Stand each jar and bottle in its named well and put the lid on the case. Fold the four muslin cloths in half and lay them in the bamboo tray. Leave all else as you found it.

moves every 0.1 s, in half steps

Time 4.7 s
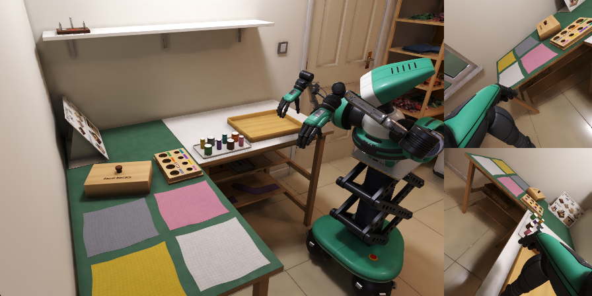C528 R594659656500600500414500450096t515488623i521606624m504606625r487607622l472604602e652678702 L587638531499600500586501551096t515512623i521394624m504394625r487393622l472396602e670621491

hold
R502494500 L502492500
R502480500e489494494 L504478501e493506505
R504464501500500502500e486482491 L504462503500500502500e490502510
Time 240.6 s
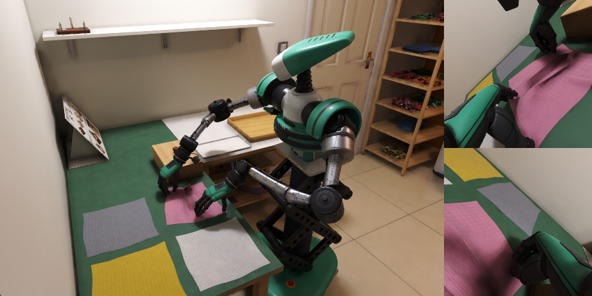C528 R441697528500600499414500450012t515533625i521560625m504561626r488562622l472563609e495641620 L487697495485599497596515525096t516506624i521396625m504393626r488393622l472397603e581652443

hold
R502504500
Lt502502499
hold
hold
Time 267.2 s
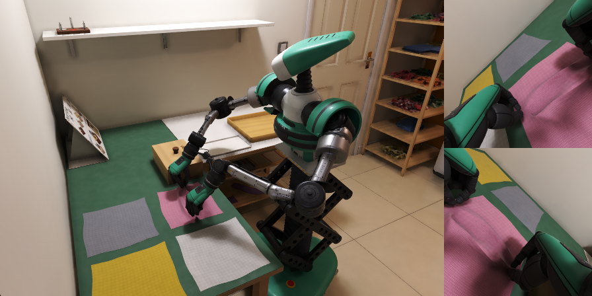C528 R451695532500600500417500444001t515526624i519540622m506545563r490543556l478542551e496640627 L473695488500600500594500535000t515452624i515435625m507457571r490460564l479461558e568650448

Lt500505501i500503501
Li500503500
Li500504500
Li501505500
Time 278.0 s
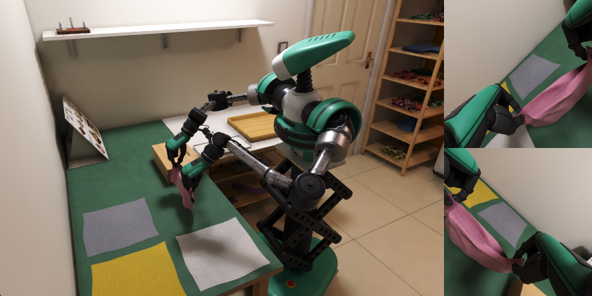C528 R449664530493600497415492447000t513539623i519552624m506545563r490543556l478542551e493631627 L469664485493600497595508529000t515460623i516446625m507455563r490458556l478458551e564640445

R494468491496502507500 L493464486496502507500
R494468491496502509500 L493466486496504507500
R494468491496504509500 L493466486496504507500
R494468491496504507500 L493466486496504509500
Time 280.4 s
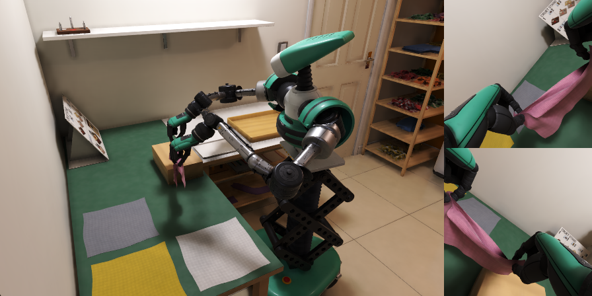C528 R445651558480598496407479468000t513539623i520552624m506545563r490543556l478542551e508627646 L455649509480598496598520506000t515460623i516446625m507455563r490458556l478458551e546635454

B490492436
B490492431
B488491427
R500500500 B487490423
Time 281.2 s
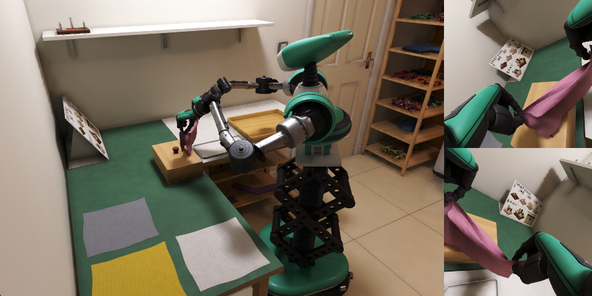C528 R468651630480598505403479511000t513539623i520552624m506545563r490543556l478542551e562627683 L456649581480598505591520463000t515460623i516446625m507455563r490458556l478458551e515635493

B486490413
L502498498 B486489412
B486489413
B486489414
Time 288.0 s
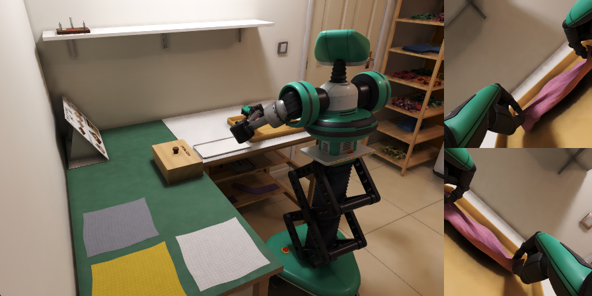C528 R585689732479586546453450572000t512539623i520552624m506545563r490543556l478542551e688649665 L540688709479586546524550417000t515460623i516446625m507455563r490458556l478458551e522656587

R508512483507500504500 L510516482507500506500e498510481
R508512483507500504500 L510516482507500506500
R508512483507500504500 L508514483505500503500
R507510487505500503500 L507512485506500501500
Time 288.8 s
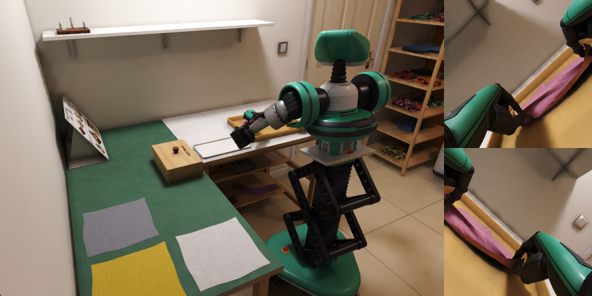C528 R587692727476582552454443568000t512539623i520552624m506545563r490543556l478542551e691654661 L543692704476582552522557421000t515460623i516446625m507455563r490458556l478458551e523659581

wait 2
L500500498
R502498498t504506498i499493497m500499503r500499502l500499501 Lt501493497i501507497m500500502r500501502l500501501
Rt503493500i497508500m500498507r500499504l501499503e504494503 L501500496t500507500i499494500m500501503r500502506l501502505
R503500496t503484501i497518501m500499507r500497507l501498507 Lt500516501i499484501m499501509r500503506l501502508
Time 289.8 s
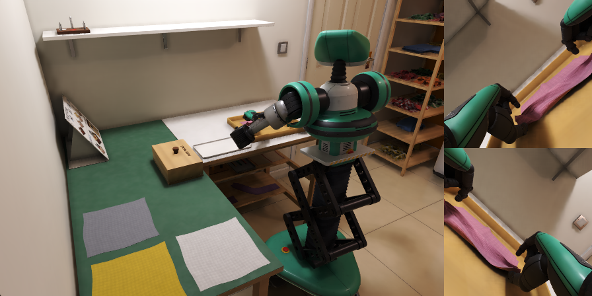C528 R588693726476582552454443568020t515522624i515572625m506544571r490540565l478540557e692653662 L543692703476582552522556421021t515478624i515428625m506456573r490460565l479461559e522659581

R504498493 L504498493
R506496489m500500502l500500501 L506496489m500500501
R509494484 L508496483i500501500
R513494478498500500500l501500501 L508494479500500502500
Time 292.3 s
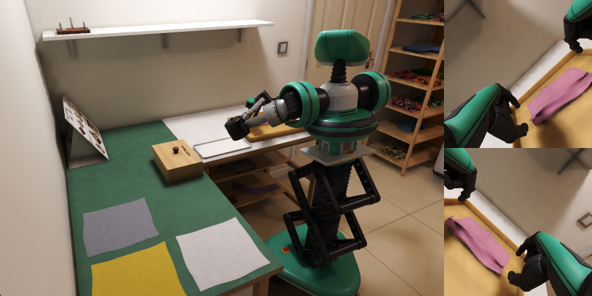C528 R593672714486594531449467579021t515522624i515572625m507543574r490540566l479539559e697641667 L547672693485594531527534410021t515478624i515428625m506456574r490459566l479461560e516649583

R501492496493500496500t500490500i500510500 L501490494491500496500t500510500i500490500
R500486492487500495500 L502484492487500493500t500509500
R500482488483502492500 L502482490485500493500
R500480488481502492500i500501500 L502480488482500490500
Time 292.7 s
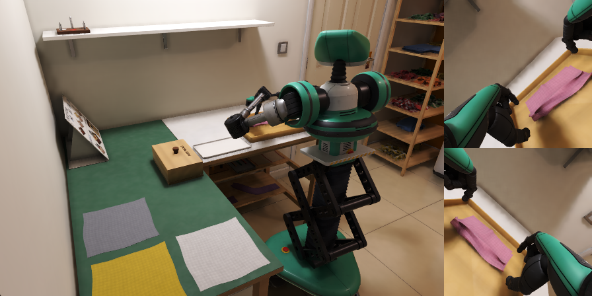C528 R594669712490597521448477583035t515512624i515581625m507543574r490540566l479539559e696639668 L548669691490597522528524407035t515488624i515419625m506456574r490459566l479461560e515647585

R500480488482502490500 L502478488480500490500
R500480488482502490500 L502480488480502490500e496478518
R500482488483502492500 L502480490481502492500
R502484490485500493500 L502484492485500493500
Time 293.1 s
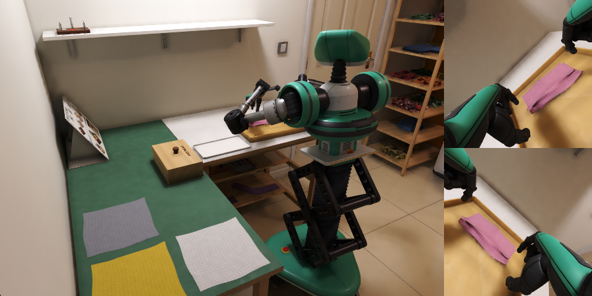C528 R594666709495599510449489585035t515512624i515581625m507543574r490540566l479539559e692636670 L548666688496599509528510405035t515488624i515419625m506456574r490459566l479461560e515643589

R502488492489500496500 L501488494491500494500
L501494496495500497500
R500498498
hold
hold
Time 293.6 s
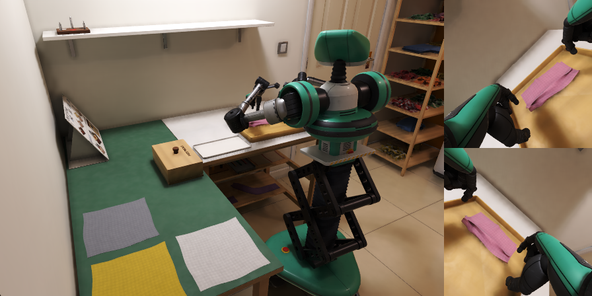C528 R594665708497600505448494586035t515512624i515581625m507543574r490540566l479539559e691636671 L548664688498600505529505404035t515488624i515419625m506456574r490459566l479461560e515642590

B500500501
B499502506
B499504513
B498506520
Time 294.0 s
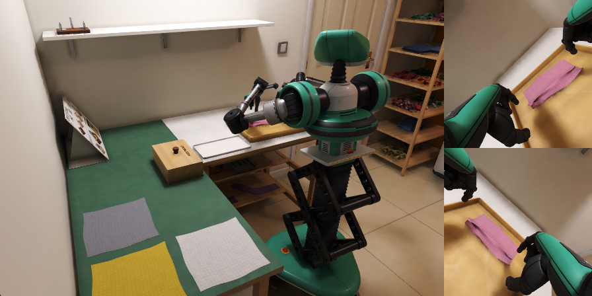C528 R590665706497600505446494584035t515512624i515581625m507543574r490540566l479539559e689636672 L545664685498600504531505405035t515488624i515419625m506456574r490459566l479461560e514642588

B498508527
B497510533
B497512540
B496514547
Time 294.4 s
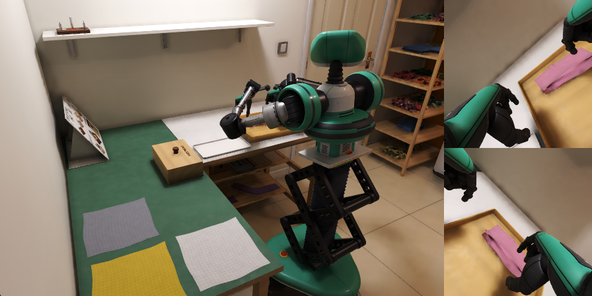C528 R572665699496600504438494578035t515512624i515581625m507543574r490540566l479539559e676636674 L530664672498600504541505409035t515488624i515419625m506456574r490459566l479461560e510642574

B495516553
B494518558
B494519563
B493520568
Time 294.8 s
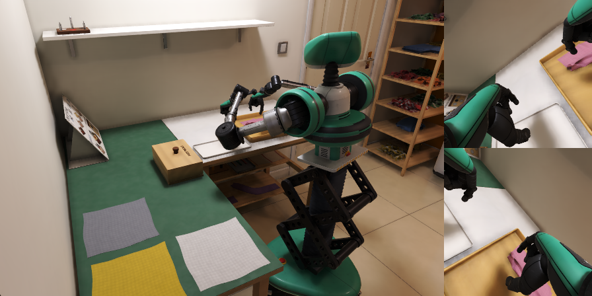C528 R545665681496600504425495566035t515512624i515581625m507543574r490540566l479539559e652636675 L508664648497600504556505417035t515488624i515419625m506456574r490459566l479461560e506642549

B492521572
B492523576
B492524579
B492524582
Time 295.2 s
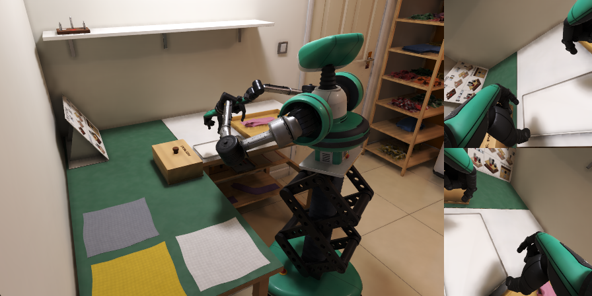C528 R515665652495600503412495548035t515512624i515581625m507543574r490540566l479539559e622636670 L486665611496600503573505432035t515488624i515419625m506456574r490459566l479461560e506642515

B491525584
B491526586
B491526587
B491525588
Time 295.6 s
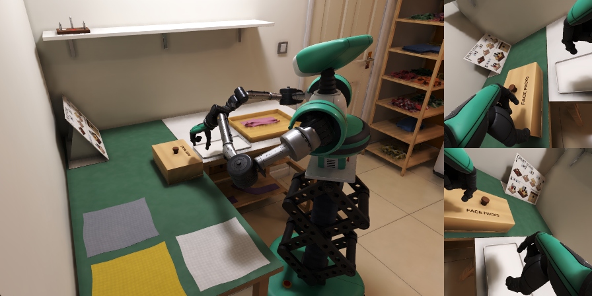C528 R493665618495600502404495527035t515512624i515581625m507543574r490540566l479539559e589636657 L474665572496600502586505450035t515488624i515419625m506456574r490459566l479461560e516642478

B491526587
B491526586
B491525585
B491525584
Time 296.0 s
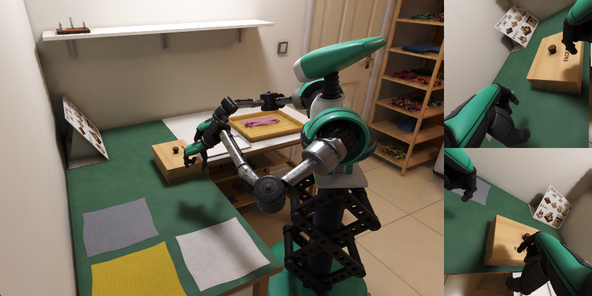C528 R476665568495600500400495499035t515512624i515581625m507543574r490540566l479539559e561636636 L471665518495600501597505476035t515488624i515419625m506456574r490459566l479461560e535642444

B492524581
B492523578
B492522575
B493521571
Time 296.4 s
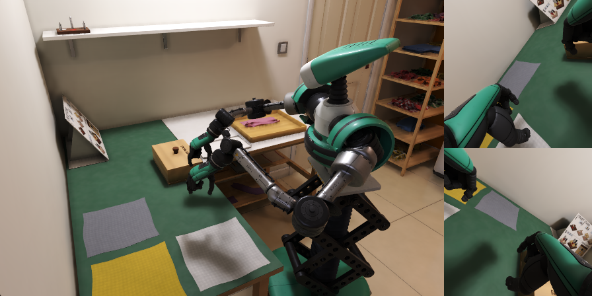C528 R474665527495600499403495476035t515512624i515581625m507543574r490540566l479539559e540636611 L480665477495600500600505499035t515488624i515419625m506456574r490459566l479461560e560642419

B494520566
B494518561
B494517556
B495515550
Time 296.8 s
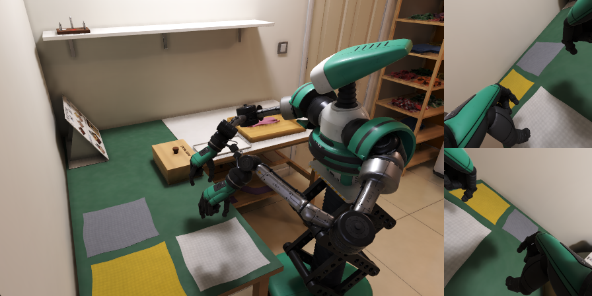C528 R478665495495600498409495460035t515512624i515581625m507543574r490540566l479539559e528636589 L493665447495600499599505516035t515488624i515419625m506456574r490459566l479461560e583642403

B496513544
B497511538
B498510531
B498508524
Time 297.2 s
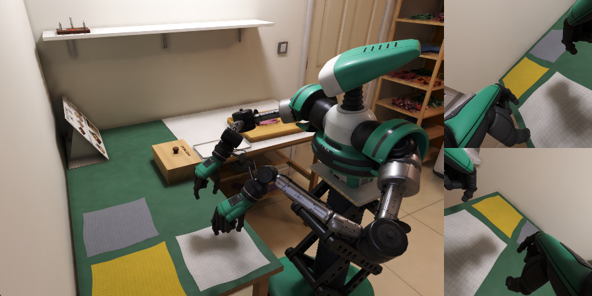C528 R483665476495600497413495450035t515512624i515581625m507543574r490540566l479539559e523636573 L503664430495600499596505527035t515488624i515419625m506456574r490459566l479461560e598642395

B498505518
B499503511
hold
hold
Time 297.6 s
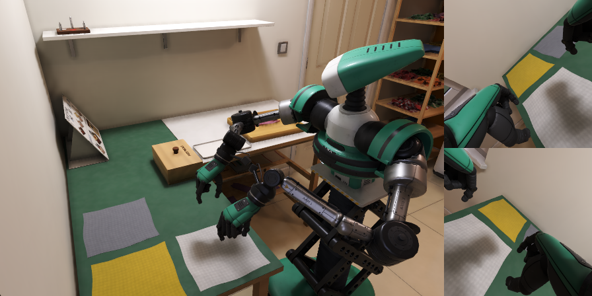C528 R485664471495600497415494448035t515512624i515581625m507543574r490540566l479539559e522636568 L506664426495600498595505529035t515488624i515419625m506456574r490459566l479461560e603642393

R500510500 L500508500
R502518498 L500518498
R503530496500500498500 L503532496500500498500
R501538496 L501540494
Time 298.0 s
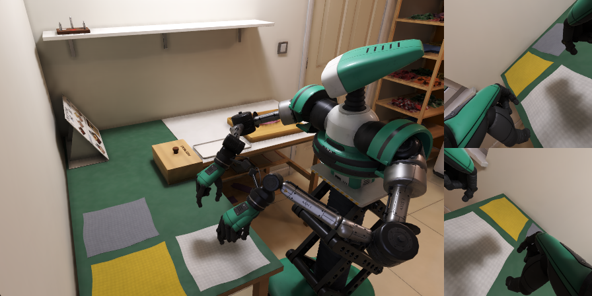C528 R485668471496600497415495448035t515512624i515581625m507543574r490540566l479539559e522637568 L506668426496600499596504529035t515488624i515419625m506456574r490459566l479461560e604644393

R501544496502502498500 L501546494500500498500
R503546496503502496500 L501548494
R503546495 L503548495500498498500
R503548495500500498500 L503548495500498498500
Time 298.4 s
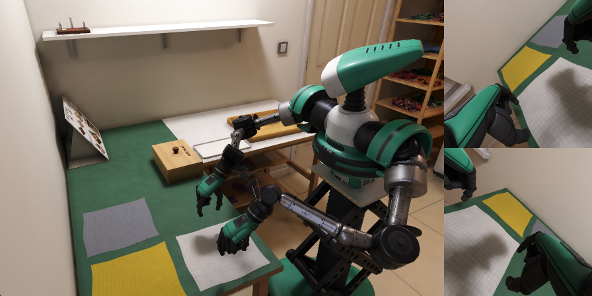C528 R486678470498600499414497449035t515512624i515581625m507543574r490540566l479539559e523641567 L506678424497600499595503530035t515488624i515419625m506456574r490459566l479461560e606647394

R503548495500500498500 L501548494
R503548496500502498500 L501548494500500498500
R501548496502502498500 L501548494
R501546496502500498500e504510493 L501548496502500498500
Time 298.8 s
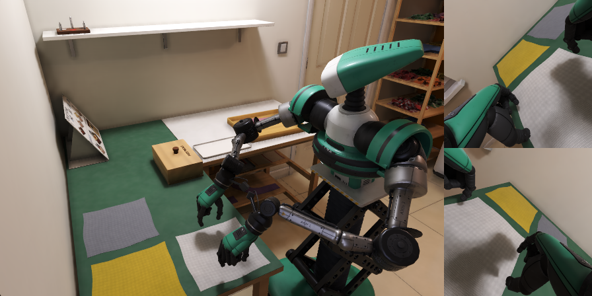C528 R486690469500600500414500449035t515512624i515581625m507543574r490540566l479539559e525645566 L506690423499600499595501530035t515488624i515419625m506456574r490459566l479461560e608650395

R503542496e503508496 L500542498
R502534500 L502536498500500500500
R500524500 L502524500
R500514500 L500516502
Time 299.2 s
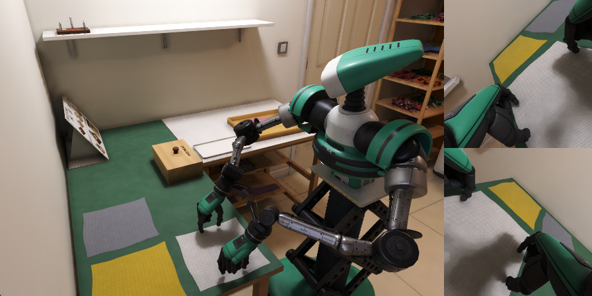C528 R486696469500600500414500449035t515512624i515581625m507543574r490540566l479539559e526646565 L506697423499600500595501530035t515488624i515419625m506456574r490459566l479461560e609652396

R502510500 L500510500
R502510500 L500508500
R500508500 L500506500
R500506500 L500506500
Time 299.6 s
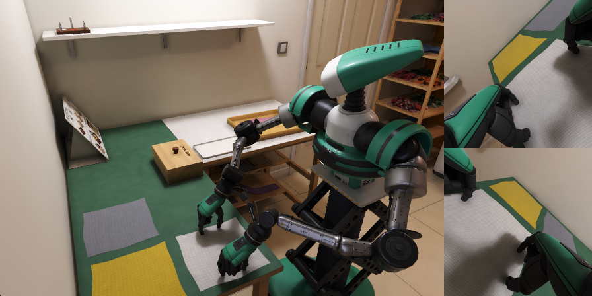C528 R486698469500600500414500449035t515512624i515581625m507543574r490540566l479539559e526647565 L506698423499600500595501530035t515488624i515419625m506456574r490459566l479461560e609653397

R500504500 L500504500
R500504500t500501500 L502506500e498494498
hold
hold
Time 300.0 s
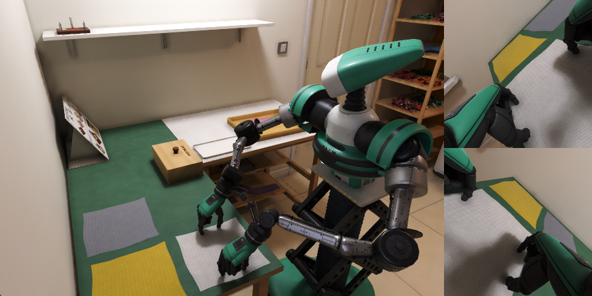C528 R486698469500600500414500449035t515512624i515581625m507543574r490540566l479539559e526647565 L506698423499600500595501530035t515488624i515418625m506456574r490459566l479461560e609652396

hold
Rt500506500i500494500 Lt500493500i500506500
Rt500511500i500489500 Lt500487500i500511500
Rt500512500i500488500 Li500512500
Rt500507500i500488500 Lt501488500i501512500
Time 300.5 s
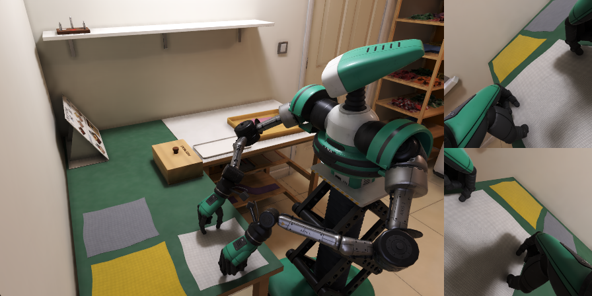C528 R487698469500600500414500449026t514517625i515572625m507543574r490540566l479539559e526647565 L506698423499600500595501530023t514479625i514426626m506456574r490459566l479461560e609652396

Rt501497500i501488500 Lt501489500i501513500
Rt501500500i501490500 Lt500489500i501514500
Rt502514498i502487497m500500499r500500498l500500499 Lt500495498i501509498
Rt502529493i504476490m500500497r500500497l500500497 Lt501482494i503523493m500500498r500500498l500500498
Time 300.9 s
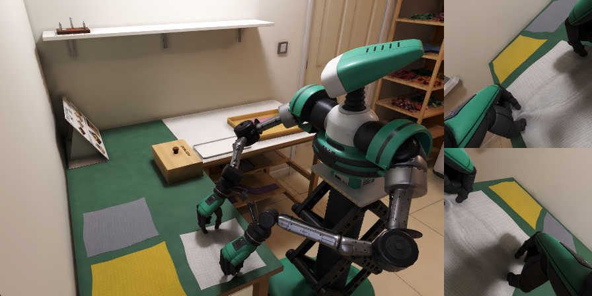C528 R486698469500600500414500449016t515521624i516560625m507543573r490540565l479539559e526647565 L506698423498600500595502530008t515468624i515434626m506456574r490459566l479461560e609652396

Rt503537488i506468485 Lt503472488i506534486m500500497r500500497
Rt503529490i504479490m500500497r500500497l501500497 Lt504471488i506531486m500500497l501500497
Rm500500497r500500497 Lt503478490i504522489m500500497r500500497
Rt502522491i503483492m500500497r500500497l501501498 Lm500500497r500500497l501499498
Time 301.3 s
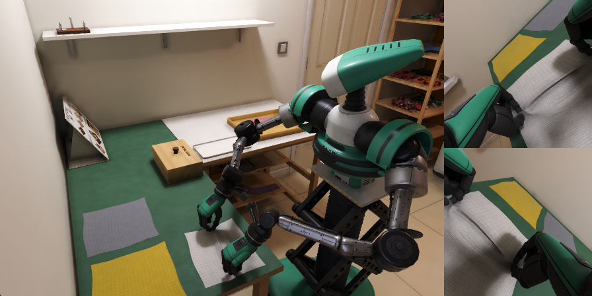C528 R486698469500600500414500449000t516535622i518549621m507544570r490540562l479540556e526647565 L507699423499600500595501530000t516459622i517446623m506456571r491460562l479461557e610652396

Rt503523490i504482491m500500497r500500497l500500498 Lt503478490m500500497l500500498
Rt503524490i504481490m500500497l500500498 Lt502479491i503521490m500500497r499500497l500500498
Ri504480490m500500497r500501497l500500498 Lt502481492i503520491m500500497l500500498
Rt503523491i504481491m500500497l500501498 Lt501484493i502518492m500500497r500499497l500499498
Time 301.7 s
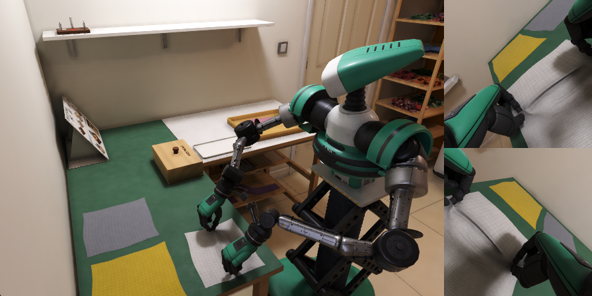C528 R486698469499600500414500449000t516535622i517548622m507544565r490540558l479540553e526647565 L507699423499600500595501530000t516459622i517446624m506456566r490460559l479460554e610652396

Rt502522492i503483492 Lt501485494i502516493m500500497l500499498
Rt502519494i503486494m500501498r500501498l500501499 Lt500489496i501512495m500500497r500499498l500499498
Rt501516495i502489496l500501499 Lt499491497i499510496m500499498r499499499l500499498
Rt501512497i501493498r499501499 Lt500493498i501508497
